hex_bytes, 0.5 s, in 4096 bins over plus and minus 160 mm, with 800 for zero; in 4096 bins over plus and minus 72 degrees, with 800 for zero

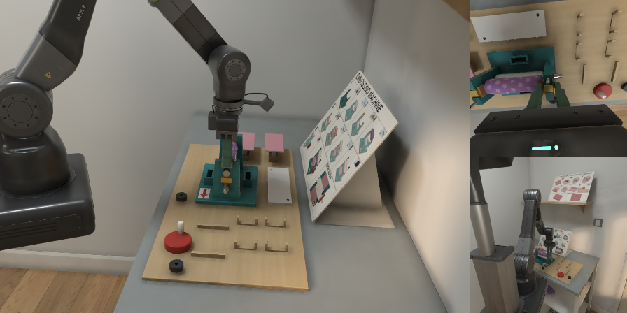R -4 472 961, 0 100 0, -6 0 -100, 24. Base. Camera 600, 1 44 90, 100 -3 0

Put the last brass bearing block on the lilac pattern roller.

7FD80782F80080080086D800800800
